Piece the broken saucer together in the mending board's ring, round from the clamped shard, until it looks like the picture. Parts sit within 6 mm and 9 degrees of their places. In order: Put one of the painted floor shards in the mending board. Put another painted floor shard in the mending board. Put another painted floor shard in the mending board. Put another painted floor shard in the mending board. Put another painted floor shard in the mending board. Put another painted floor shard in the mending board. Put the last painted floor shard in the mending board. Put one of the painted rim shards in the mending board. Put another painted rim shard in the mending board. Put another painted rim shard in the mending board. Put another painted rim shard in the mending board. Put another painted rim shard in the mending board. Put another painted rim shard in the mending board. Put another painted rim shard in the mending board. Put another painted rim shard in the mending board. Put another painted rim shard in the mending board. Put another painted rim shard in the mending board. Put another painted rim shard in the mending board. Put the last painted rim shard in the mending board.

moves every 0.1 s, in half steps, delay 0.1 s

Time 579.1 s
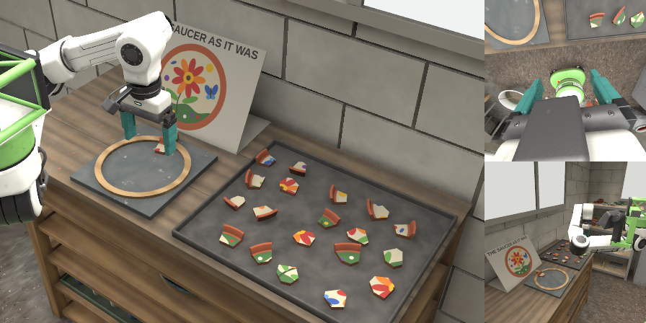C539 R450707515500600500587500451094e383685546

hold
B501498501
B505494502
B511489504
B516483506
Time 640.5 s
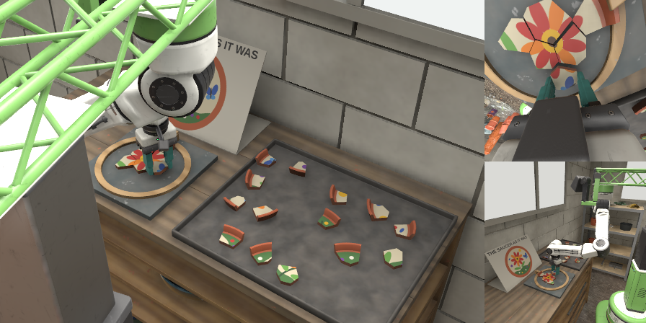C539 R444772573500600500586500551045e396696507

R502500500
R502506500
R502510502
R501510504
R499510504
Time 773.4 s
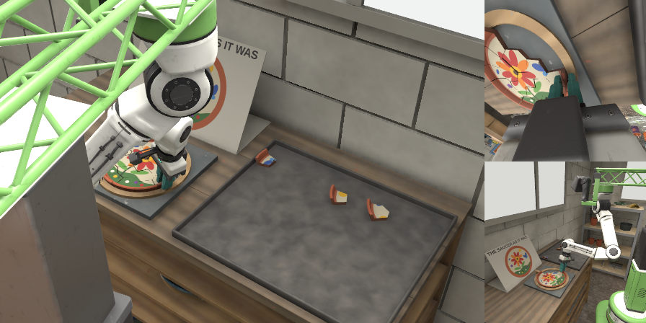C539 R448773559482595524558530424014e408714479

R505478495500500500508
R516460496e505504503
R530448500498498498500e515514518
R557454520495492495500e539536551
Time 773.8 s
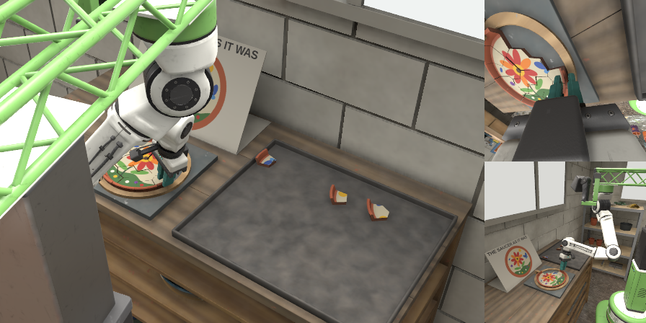C539 R450768558482595524558530424014e408714479

R580470541491488493500e568554579
R599484557489486491500e596560596
R606490562489484491500e610554594
R598496555491486491500e613546575
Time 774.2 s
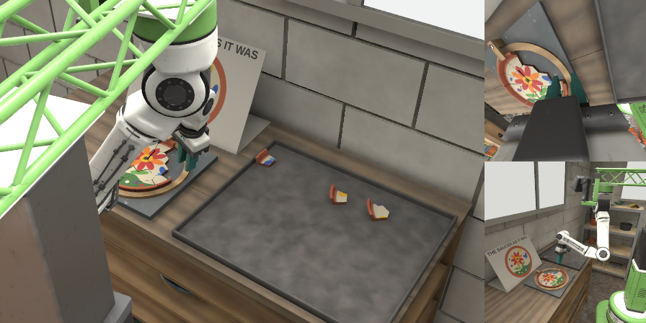C539 R463761564485597518563524426022e421724495

R585500549493488491500
R579502546493488493500e560506568
R581502547495488493500e526478589
R584502553495488491500e508460604
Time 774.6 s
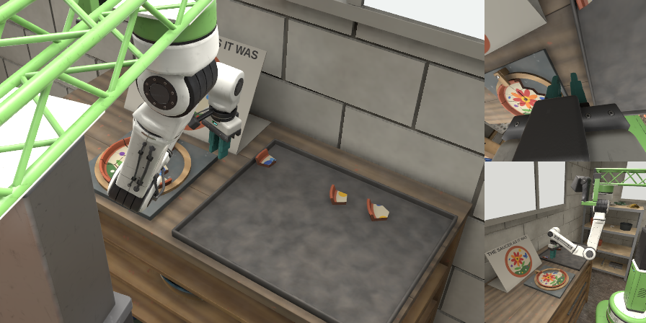C539 R485761577490599508573512433022e441730511

R587504557495486491500e518458600
R591506558494486489500e540466587
R580516550496488488500
R553532535499492492500
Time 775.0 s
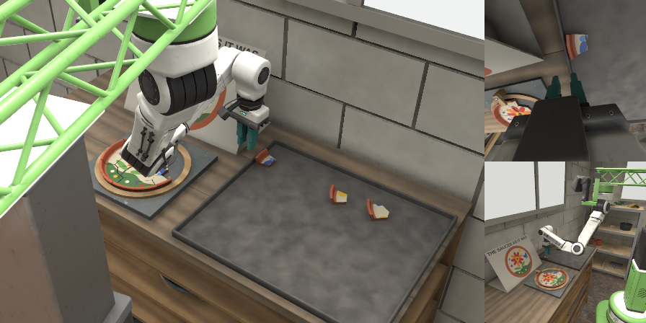C539 R504762588496600501580504440022e447722532

R527536520501496496500
R510528511502498498500
R501514504
R500506502
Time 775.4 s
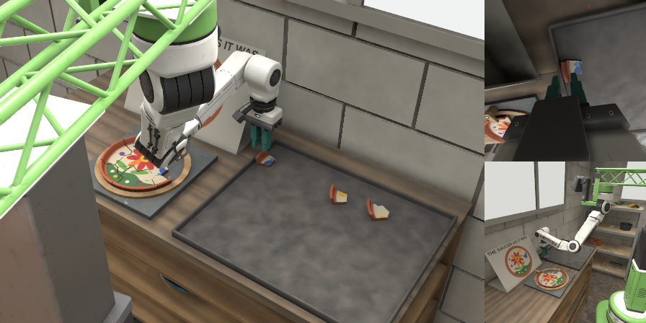C539 R512768593500600499582500443022e452721535

hold
hold
hold
R498508500
R498520502
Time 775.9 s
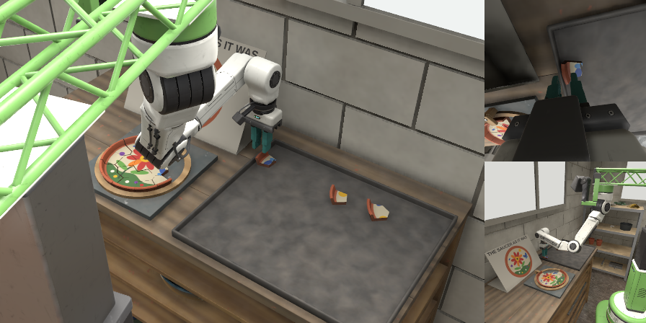C539 R512769593500600500582500443022e453721535

R500522502
R500518500
R500514500
R500510500
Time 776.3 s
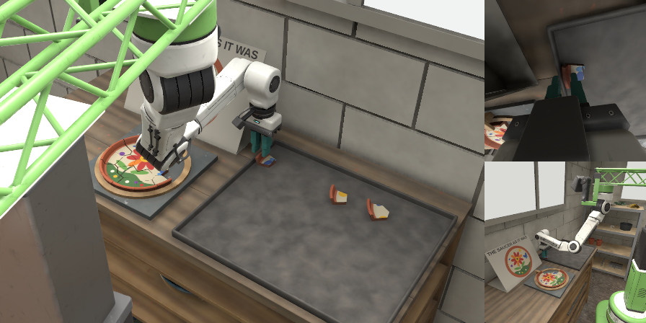C539 R512774593500600500582500443022e453722534

R505506495500498500500
R511502492
R513500490
R513498490
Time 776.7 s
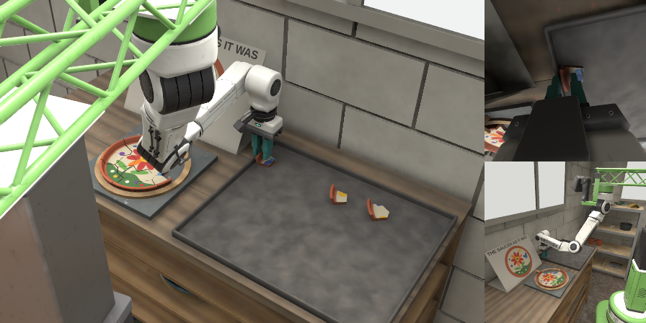C539 R513775592500600500583500444022e454723534

R513498490
R513500490
R513500490
R513500492
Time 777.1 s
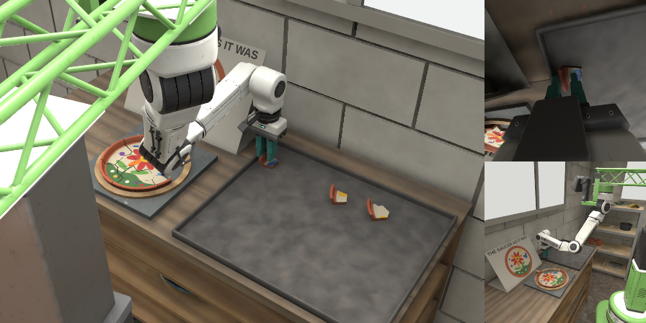C539 R516775590500600500583500444022e455723533

R507500495497500492500
R500500500492500487500
R496500503490500485500
R497500505490500483500
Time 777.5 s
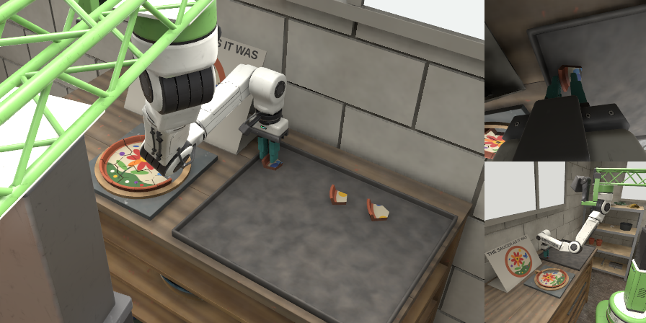C539 R517775589505600497583494444022e455724532

R496502503490500483500
R496502503490500485500
hold
hold
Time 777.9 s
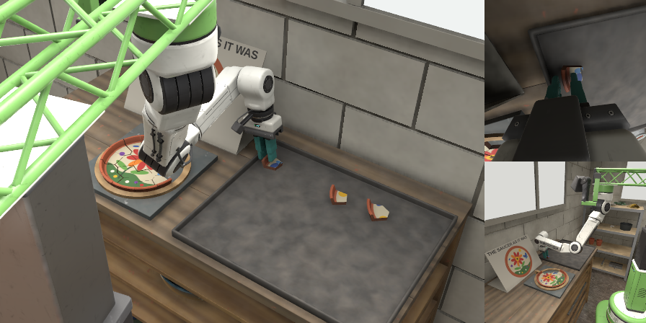C539 R516776590516598489581481445022e455724532

hold
R500498500500500500478
hold
hold
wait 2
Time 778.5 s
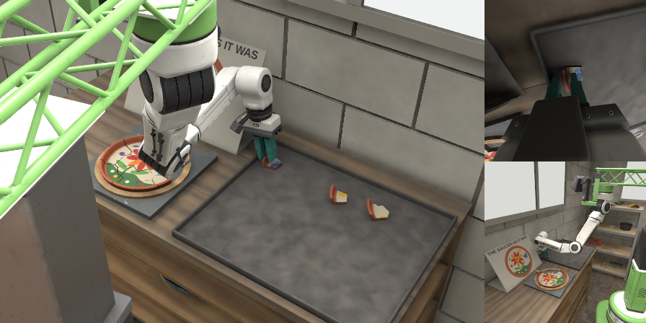C539 R516776590517598489581479445020e454724532

hold
hold
R498502500500500500500
hold
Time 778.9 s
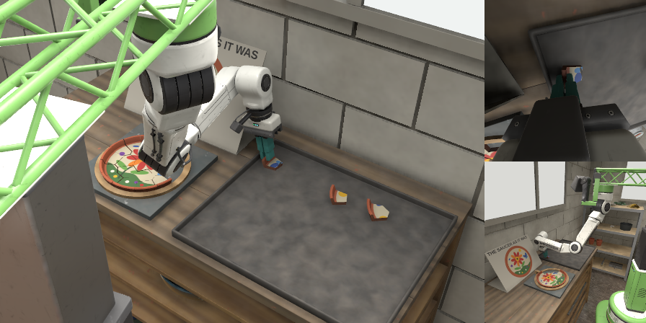C539 R517775590518598488581479445007e454724532

hold
R498494500
R498482498
R498456498500504502500e490488514
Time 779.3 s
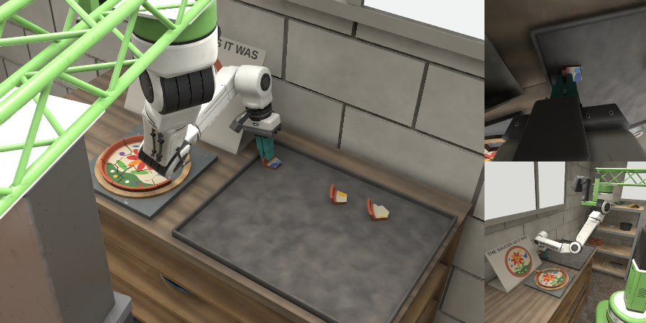C539 R516774590517598488581479445007e454724532

R496436499500510500500e485482522
R483434494498526498500e479480523
R470446488498544498500e465472527
R459464483498560498500e441452538
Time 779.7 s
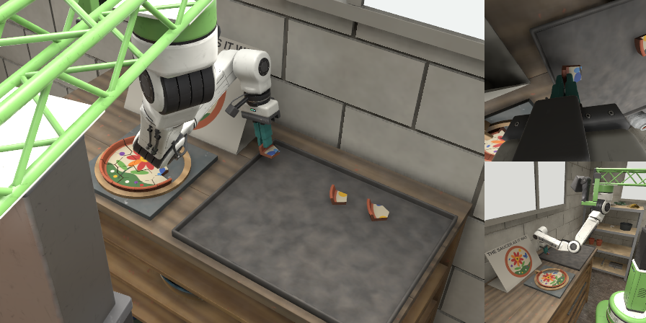C539 R514762589516598486572479434007e451721535

R451482481498572500500e424434547
R445494479496578501500e428428546
R445496479496580499500e442438532
R447496479496580499500e449440527
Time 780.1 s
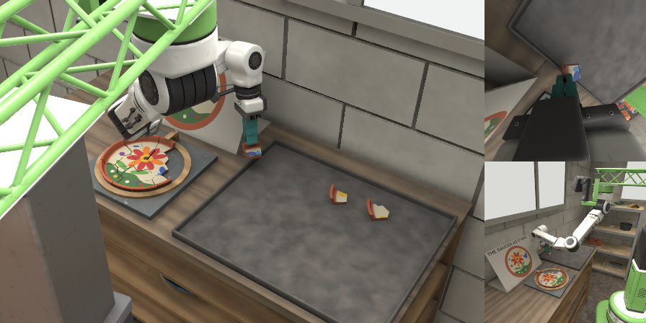C539 R503759585506597479528478407007e437708544

R446496477496580501500e458448520
R445498479496580501500e463458511
R447498479498580500500e466466505
R447498479498580500500e466466503
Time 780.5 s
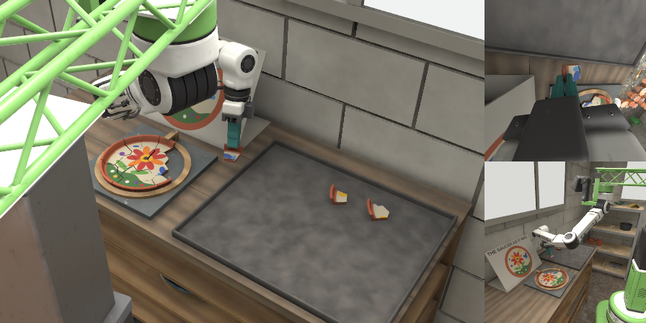C539 R493758581494597476477476406007e428698548

R447500479496580503500e466464503
R447500479496580503500e464462501
R447500479498580502500
R445500479498580502500
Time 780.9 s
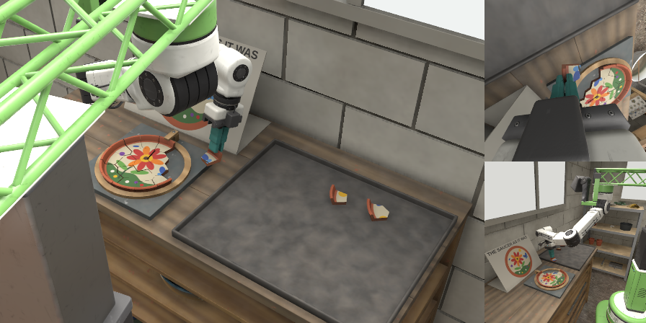C539 R480758576479596484423474441007e420690548

R447502479498580502500
R447502479498580502500
R447502479500578502500
R449504479500576502500e454456474
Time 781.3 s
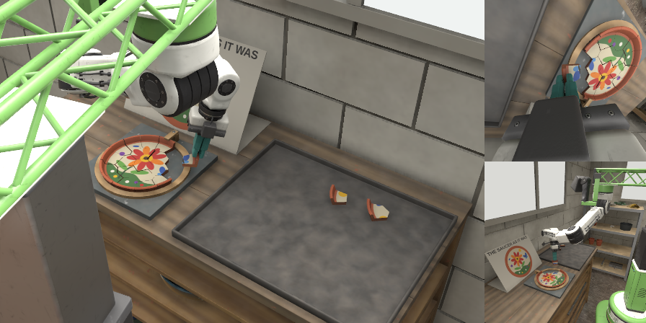C539 R468759571472596499404472495007e411681546

R453506480500572502500e458460472
R462516485500556502500e471472478
R474526489500538502500e482488484
R487526496500520500500
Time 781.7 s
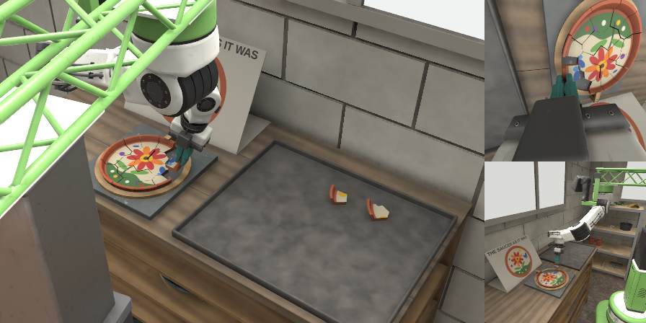C539 R459761568473596512412470536007e402672541

R496518499
R500510500
R500504500500500500500
hold
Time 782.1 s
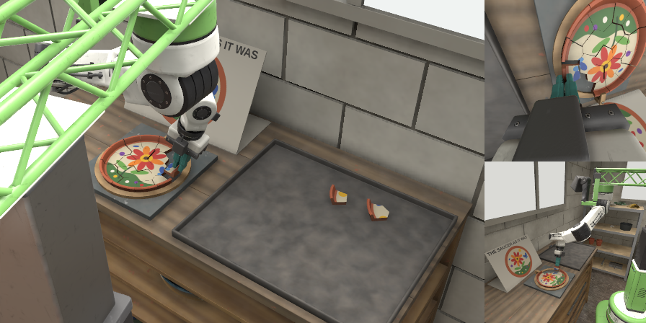C539 R458765567474596514415470544007e401673539

hold
R502488500
R502476500
R500470500
R502468498
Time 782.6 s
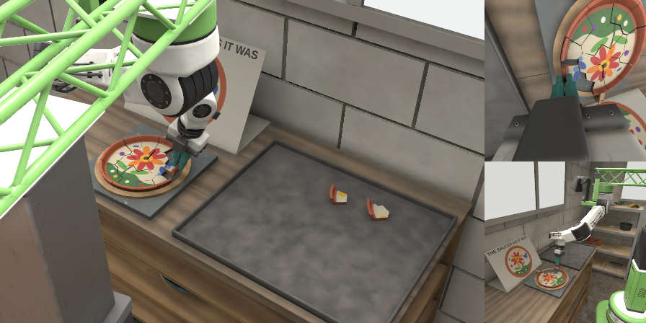C539 R458763567474596514415470544007e401671540

R509478493
R524490485500500502500
R550494467
R573492447
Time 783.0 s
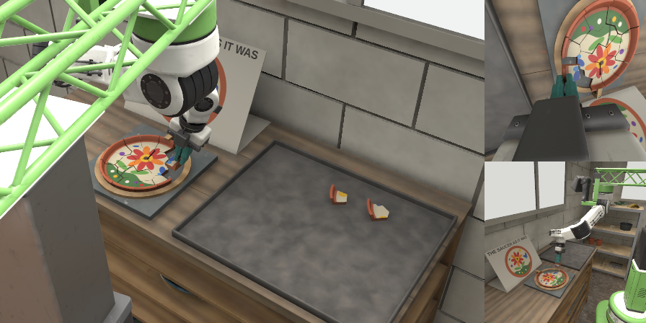C539 R460759566474595514415470544007e401670541

R592494435e562556538
R601498429e578570540
R601502429e590572538
R596506432e601556543
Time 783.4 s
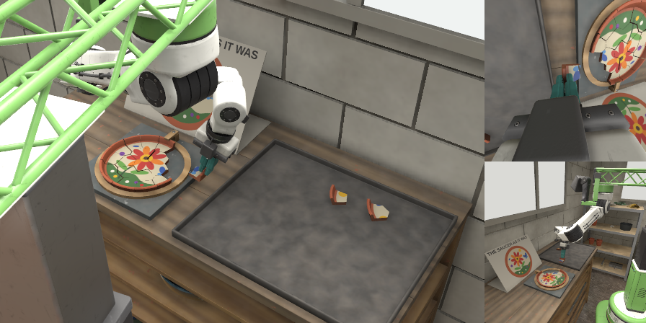C539 R479758553473595514415470544007e414681549

R577518445e593534542
R555530460e570528525
R530542480
R511548492
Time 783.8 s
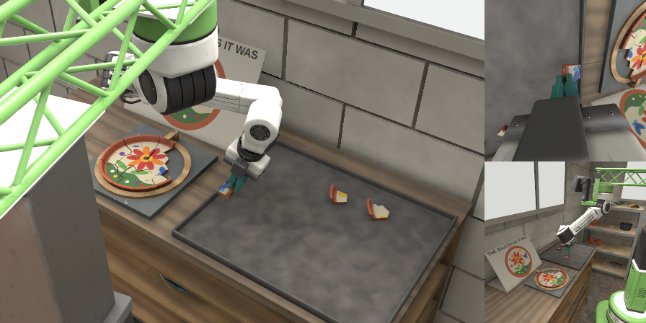C539 R495761541473595514416469544007e433690557

R502538498
R500522500
hold
R500502500
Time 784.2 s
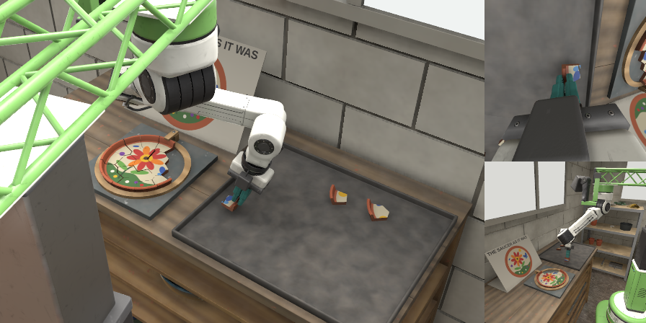C539 R497769540473595514416470544007e436694556

hold
hold
R500502500
R500506500
R500508498
